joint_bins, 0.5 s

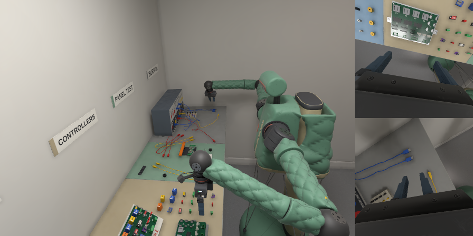R joints 73 97 -68 106 70 -104 113, 522 -820 168, -12 -40 -91, -96 28 0, 31. L joints 117 102 -93 116 -85 113 -165, 456 698 256, 0 0 -100, 0 -100 0, 110. Torso joints 573. Base. Camera 342 1438 987, 23 -89 -40, -97 -20 -10

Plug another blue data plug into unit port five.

123 133 125 117 141 114 188 71 128 128 128 128 128 128 128 255 128 128 128 128
